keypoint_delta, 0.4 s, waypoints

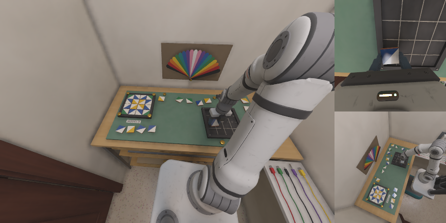R 299 600 389, 0 100 0, 100 0 9, 47. Base. Camera 672, 0 78 62, 100 0 0

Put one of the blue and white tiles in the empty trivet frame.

R548516460513500505493499492 B501500500
